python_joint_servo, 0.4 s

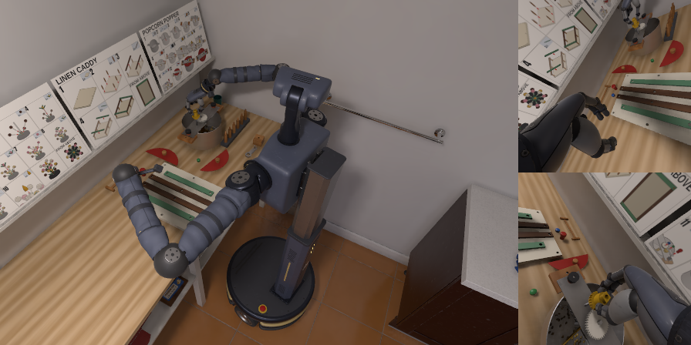R joints 99 36 -101 82 95 -48 5, 651 -117 1064, 1 0 -100, 75 66 1, 14, tips 15 32 124, 24 61 125, 6 61 125, -10 43 56, -22 42 51. L joints 75 96 -62 116 103 -65 -10, 430 401 1123, 0 0 -100, -87 50 0, 41, tips 16 -19 124, 24 -75 125, 6 -75 125, -10 -41 66, -21 -39 60. Torso joints 742. Base. Camera -334 761 2090, 36 -56 -75, -79 -60 7
right.servo_j([1.726, 0.622, -1.770, 1.423, 1.654, -0.830, 0.082])
right.gripper.move(0.014)
right.move_thumb(0.015, 0.032, 0.124)
right.move_index(0.024, 0.061, 0.125)
right.move_middle(0.006, 0.061, 0.125)
right.move_ring(-0.010, 0.043, 0.056)
right.move_little(-0.022, 0.042, 0.051)
left.servo_j([1.305, 1.676, -1.078, 2.019, 1.805, -1.126, -0.178])
left.gripper.move(0.041)
left.move_thumb(0.016, -0.019, 0.124)
left.move_index(0.024, -0.075, 0.125)
left.move_middle(0.006, -0.075, 0.125)
left.move_ring(-0.010, -0.041, 0.066)
left.move_little(-0.021, -0.039, 0.060)
torso.move(0.742)
base.move(0.000, 0.000, 0.000)

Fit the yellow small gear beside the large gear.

right.servo_j([1.685, 0.616, -1.816, 1.425, 1.622, -0.755, 0.096])
right.gripper.move(0.000)
right.move_thumb(0.017, 0.049, 0.118)
right.move_index(0.022, 0.053, 0.122)
right.move_middle(0.006, 0.051, 0.121)
right.move_ring(-0.010, 0.044, 0.055)
left.servo_j([1.307, 1.676, -1.075, 2.017, 1.808, -1.130, -0.178])
left.move_index(0.023, -0.075, 0.125)
left.move_ring(-0.010, -0.040, 0.065)
left.move_little(-0.021, -0.039, 0.059)
torso.move(0.741)
